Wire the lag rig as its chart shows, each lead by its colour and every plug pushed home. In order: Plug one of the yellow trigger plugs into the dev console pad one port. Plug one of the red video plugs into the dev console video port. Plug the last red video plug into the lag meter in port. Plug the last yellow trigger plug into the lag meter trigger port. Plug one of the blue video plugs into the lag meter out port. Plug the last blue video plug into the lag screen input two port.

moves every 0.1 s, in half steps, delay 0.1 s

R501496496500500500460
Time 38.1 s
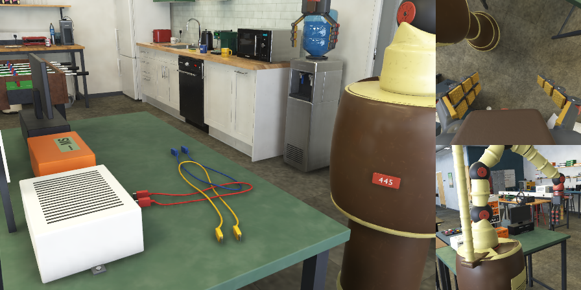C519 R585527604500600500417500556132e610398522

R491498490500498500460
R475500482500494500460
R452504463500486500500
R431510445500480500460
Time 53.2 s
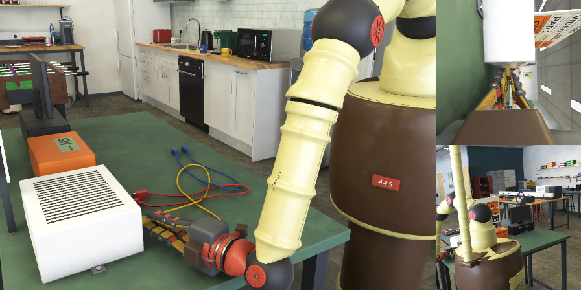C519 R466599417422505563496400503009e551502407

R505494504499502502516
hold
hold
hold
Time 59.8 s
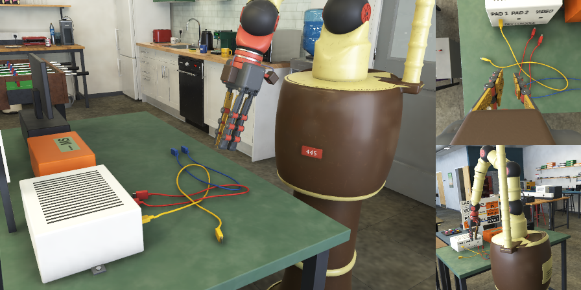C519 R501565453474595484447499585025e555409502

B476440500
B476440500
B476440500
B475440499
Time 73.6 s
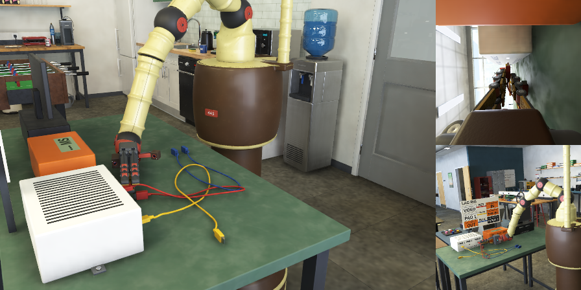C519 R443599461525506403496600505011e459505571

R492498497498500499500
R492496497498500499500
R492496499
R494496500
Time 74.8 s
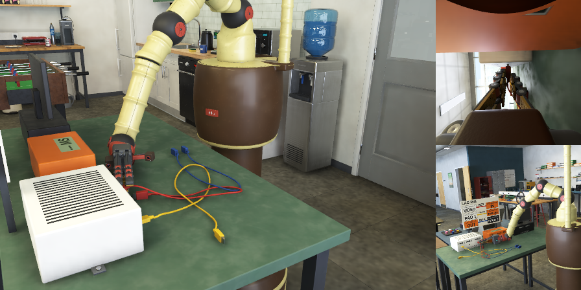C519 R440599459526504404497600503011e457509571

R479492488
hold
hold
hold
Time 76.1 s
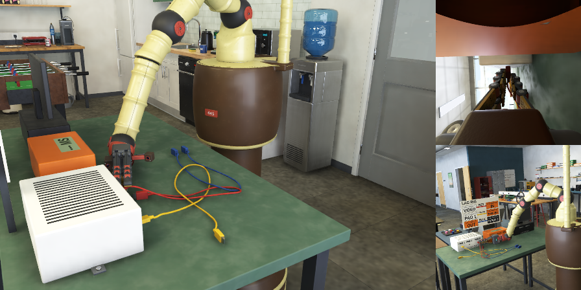C519 R439599458525505403497600504011e458508571

hold
R501494504
hold
hold
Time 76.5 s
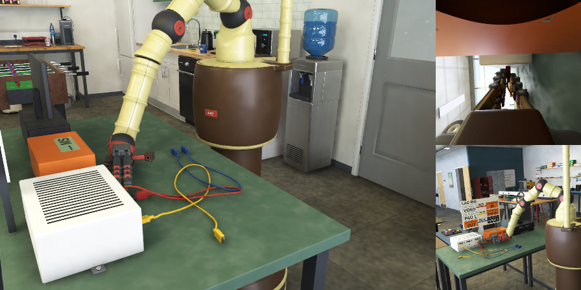C519 R439599458525505403497600504011e458507571

R502494505500500500500
R502494505500500500516
hold
hold
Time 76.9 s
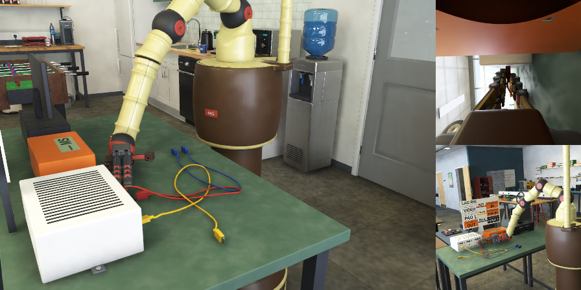C519 R439599458525505403497600504011e458507571

hold
hold
hold
hold
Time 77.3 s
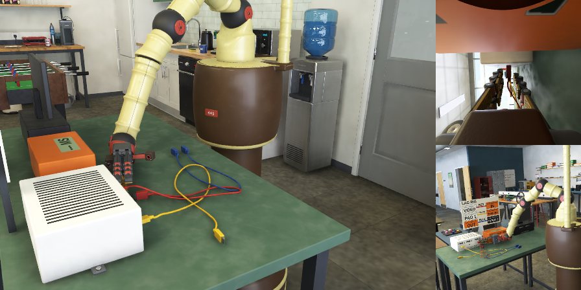C519 R440599458525505403497600504027e458507571

hold
hold
R493492519
R486490533
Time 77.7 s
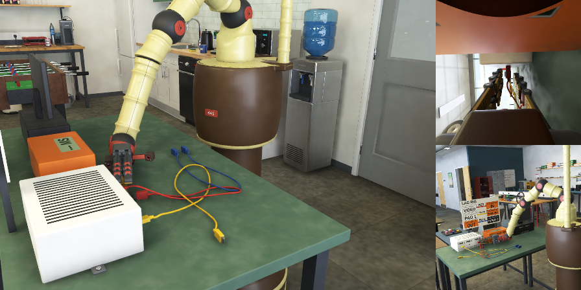C519 R440599458525505403497600504027e458507571

R486488539
R493486536503496497500
R510482531514488490500
R524478528528476481500
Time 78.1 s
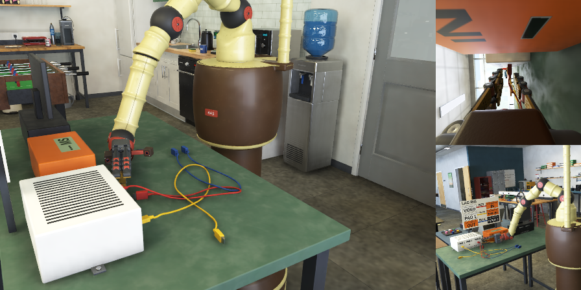C519 R438598465525505403497600505027e456504574

R530476522543468475500
R533478521556462476500
R534480519566462482500
R534480519572464488500
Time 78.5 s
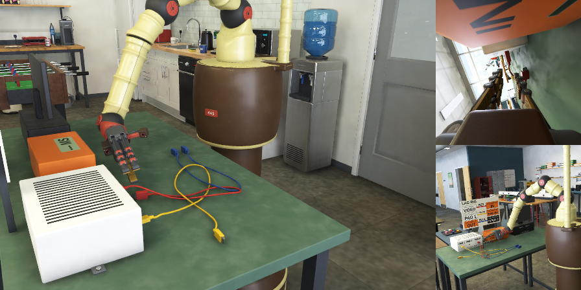C519 R444594469546524414509594532027e452491573

R532480516575468498500
R531482514576472507500
R528484510574476519500
R525486507573480529500
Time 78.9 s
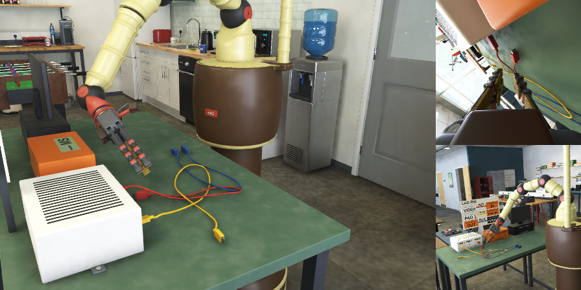C519 R450591472563557447502567575027e453476567

R522488504568484542500
R517488500559488554500
R513490494546494566500
R510492491535498574500
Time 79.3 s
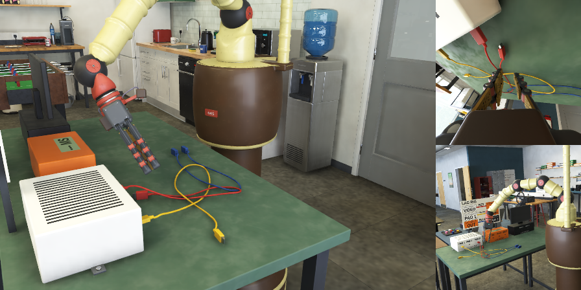C519 R454590473548587488482524595027e464467556

R505496485518500579500
R501502481501500579500
R496512477487498572500
R496520475479494558500
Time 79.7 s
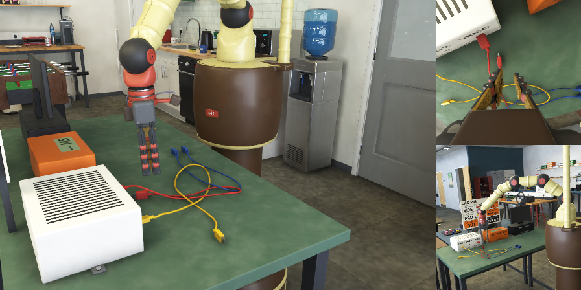C519 R455590470499600503477497597027e483459550

R496530477482494538500
R495534483491494518500
R496524492
R499508497497498501500
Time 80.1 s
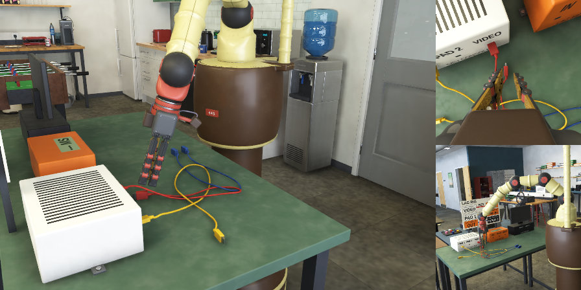C519 R454596465471595493475500597027e492461548

R501496503497500501500
hold
hold
hold
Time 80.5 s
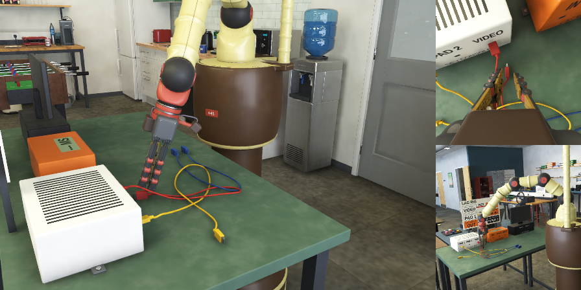C519 R454597465470595492474500597027e493462548

hold
R497498501
R497498501
hold
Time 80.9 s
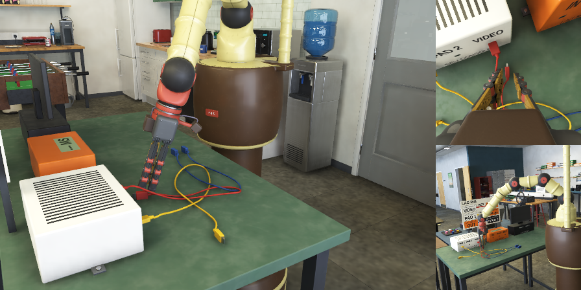C519 R454598465470595492474500597027e493462548

hold
hold
R501504503
R502512501
R502518501
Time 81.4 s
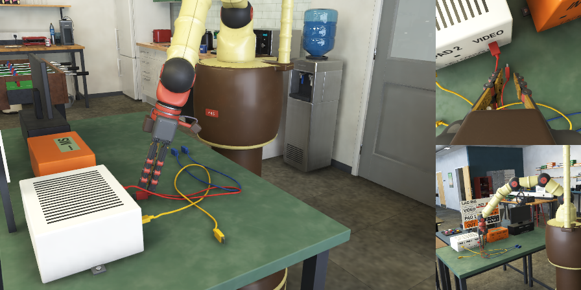C519 R454598464470595492474500597027e493463548

R500516500
R499514502
R499510502
R499506502
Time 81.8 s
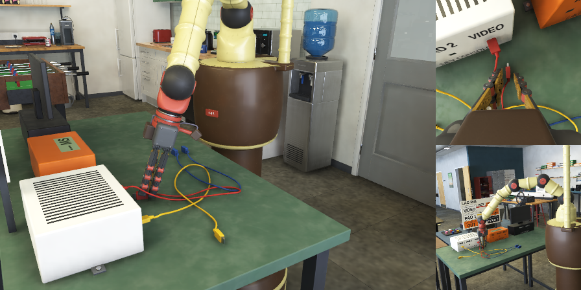C519 R454603464470595492474500597027e493466547

R499502504
R501500504
hold
hold
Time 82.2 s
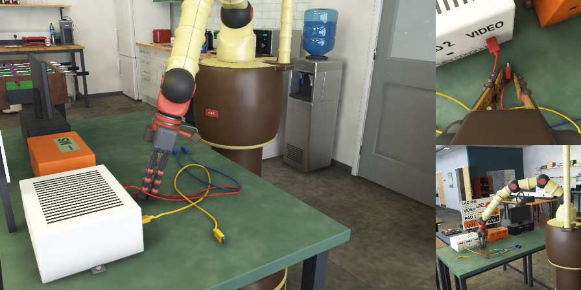C519 R454604464470595492474500597027e492467546

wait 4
R501494504
hold
hold
R499496504
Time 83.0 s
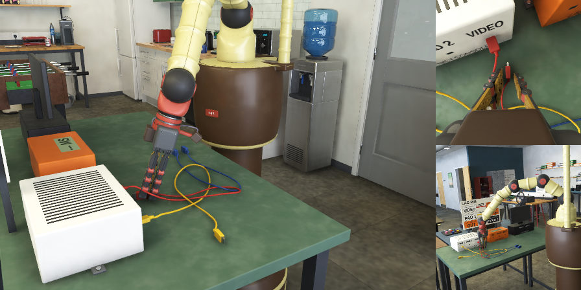C519 R454604464470595492474500597027e493467546

R499496504500500500473
hold
hold
hold
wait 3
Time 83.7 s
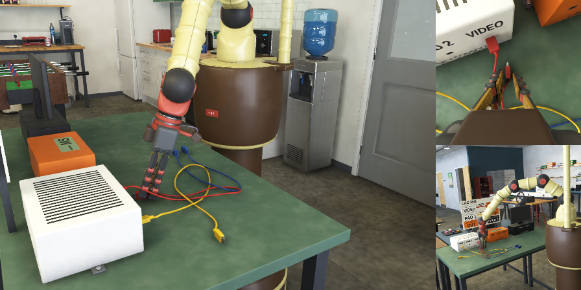C519 R454604464470595492474500597019e493467546

hold
hold
hold
hold
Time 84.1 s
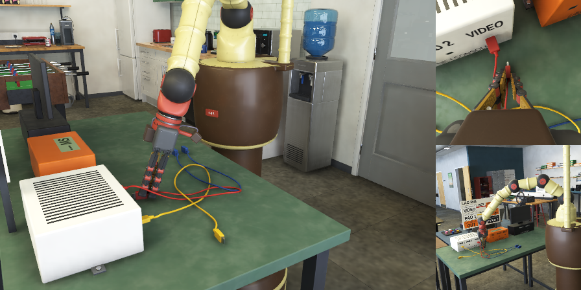C519 R454604464470595492474500597011e493467546

hold
R502480507
R503462514501500498500
R505442527510498489500
R501440545522498476500
R495448554528496457500
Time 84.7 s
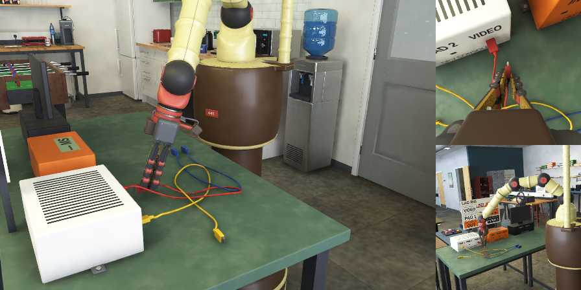C519 R455598467472596494473498596011e492461548

R491462559528494440500
R489474560518494428500
R486482561503498422500
R483486560486502422500
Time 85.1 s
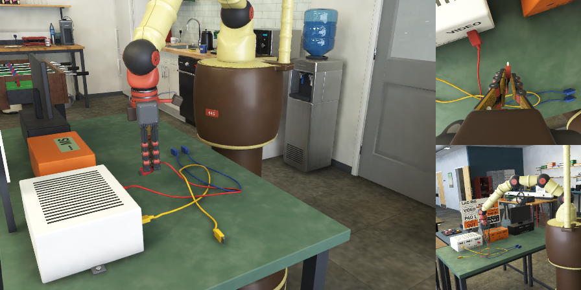C519 R454590477508599510468493595011e479459551

R479488558469504427500
R478494556456508435500
R473500550445514446500
R472504543437520458500
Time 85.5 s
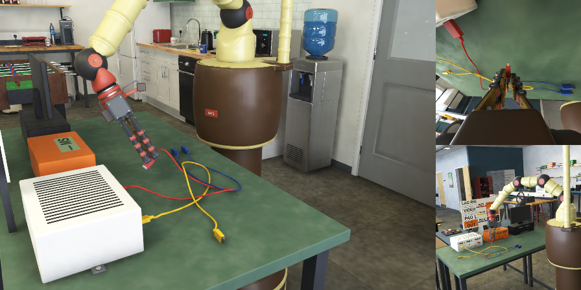C519 R451589488554584492474526593011e459462561

R467504539431522468500
R465506536428526480500
R463508531427528490500
R461510524427532501500
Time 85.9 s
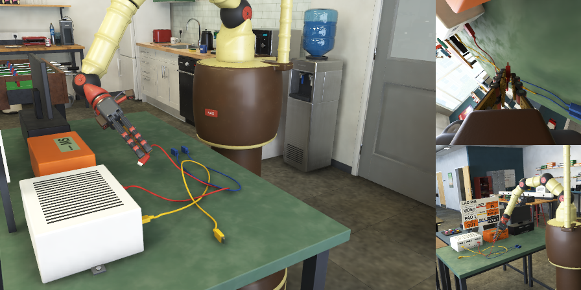C519 R445590496566556450496569573011e445467576

R460514522428534510500
R457516518432538516500
R452518514437540520500
R439522503450540520500
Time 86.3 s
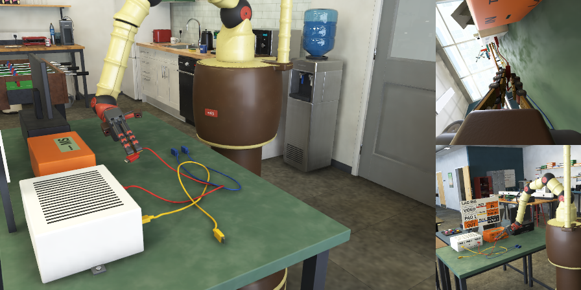C519 R436593501549527417503595532011e440480587

R432528494462536516500
R441524487478522509500
R457518484492512504500
R476506489
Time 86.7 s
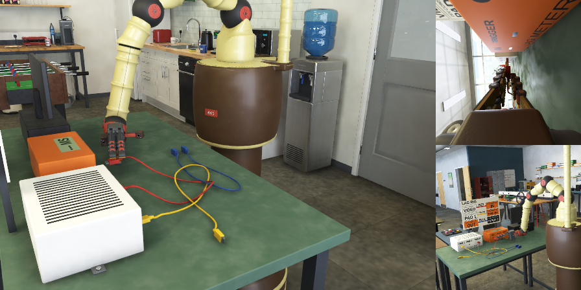C519 R424598500527506404496600505011e438497590

Re509518503
hold
hold
hold
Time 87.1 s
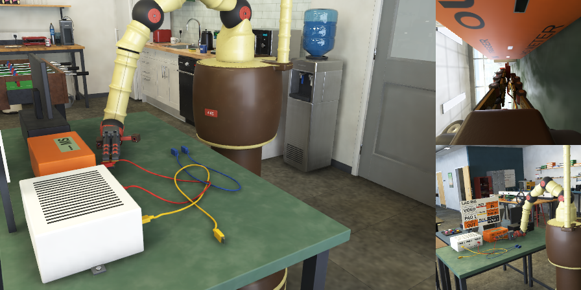C519 R421599499525506403496600505011e438499590

R500498500
R497498497498500499500
R495498496
R493498495496500499500
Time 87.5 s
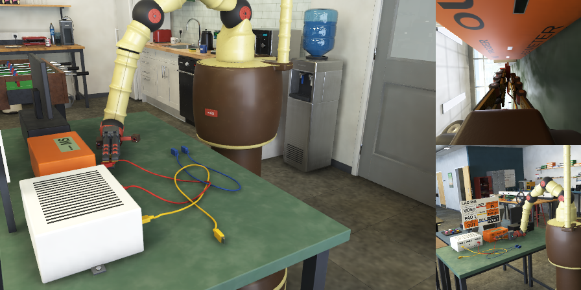C519 R420599498525506403496600505011e438499590

R493496495
R495496496
R495496496
R496498499
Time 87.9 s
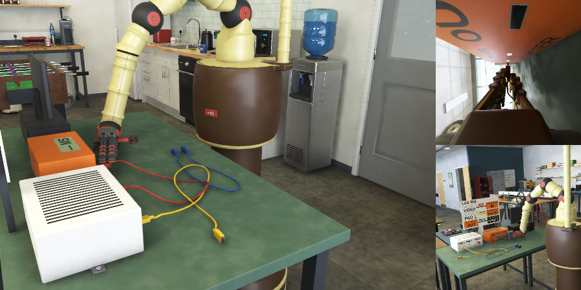C519 R419599497525504403497600503011e437501590

R495496496
R495496496
R495496496
R493496495
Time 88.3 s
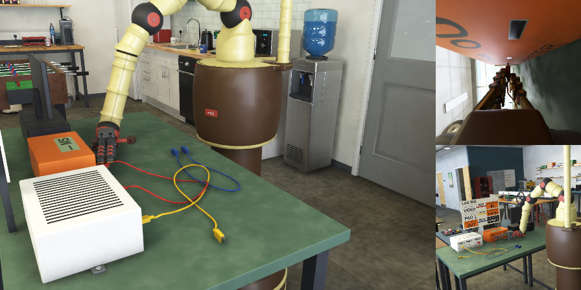C519 R418599496525504403497600503011e437502590

R489494494
R486494491
R484494490
R483492489
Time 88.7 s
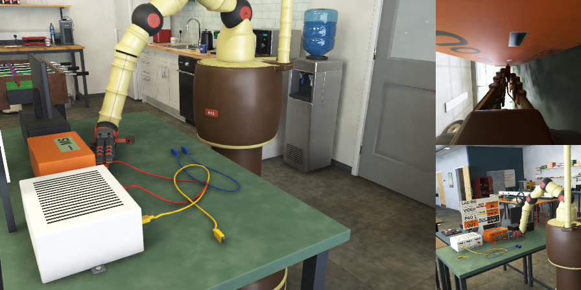C519 R417599496526504404497600503011e437503590

R483492488
R484492490
hold
hold
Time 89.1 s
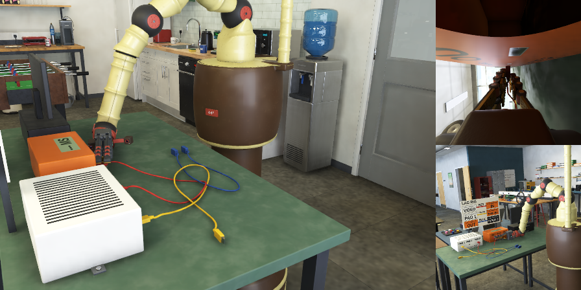C519 R416599495526504404497600503011e436504589

R490492492
R493492495
R497492497
R500492500
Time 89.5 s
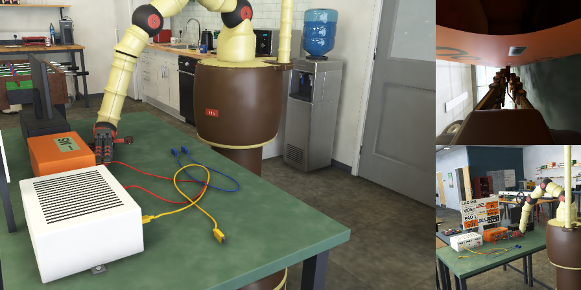C519 R416599495526504404497600503011e436503589

R503492503
R505492504
hold
hold
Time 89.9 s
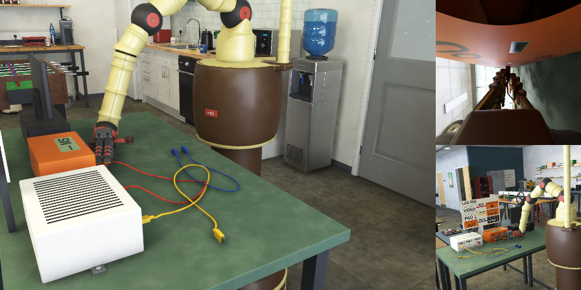C519 R416599495525505403497600504011e437502589

hold
R503494503
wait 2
R503494503500500500500
R503494503500500500516
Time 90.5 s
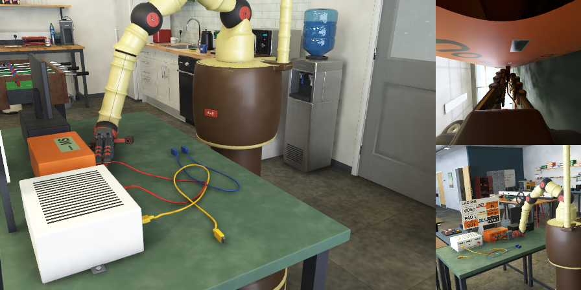C519 R416599495525505403497600504011e437502589

hold
hold
hold
hold
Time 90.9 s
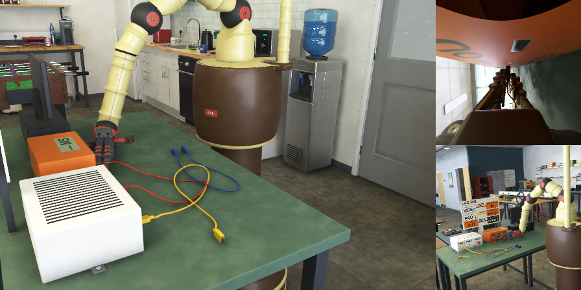C519 R416599495525505403497600505011e437501589

hold
hold
hold
hold
